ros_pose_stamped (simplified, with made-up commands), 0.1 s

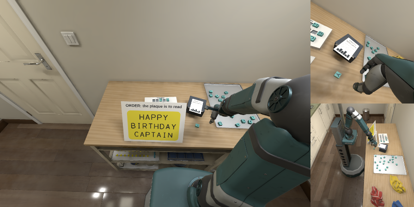R 448 -103 125, -15 9 -98, 92 -35 -17, 20, tips 15 22 124, 15 71 125, 6 43 74. Base. Camera 16 182 747, 63 7 -77, 12 -99 0
pose: {position: {x: 0.4482, y: -0.1029, z: 0.1254}, orientation: {x: -0.819, y: -0.567, z: 0.036, w: 0.080}}
gripper: {position: 0.0201}
thumb: {thumb_x: 0.0152, thumb_y: 0.0224, thumb_z: 0.1242}
index: {index_x: 0.0154, index_y: 0.0715, index_z: 0.1255}
middle: {middle_x: 0.0062, middle_y: 0.0434, middle_z: 0.0738}
base: {forward: 0.0000, left: 0.0000, turn_left: 0.000}

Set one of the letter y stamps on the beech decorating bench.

pose: {position: {x: 0.4486, y: -0.1037, z: 0.1252}, orientation: {x: -0.819, y: -0.567, z: 0.035, w: 0.081}}
gripper: {position: 0.0200}
thumb: {thumb_x: 0.0157, thumb_y: 0.0227, thumb_z: 0.1242}
index: {index_x: 0.0153, index_y: 0.0717, index_z: 0.1254}
middle: {middle_x: 0.0062, middle_y: 0.0436, middle_z: 0.0740}
base: {forward: 0.0011, left: 0.0000, turn_left: 0.047}
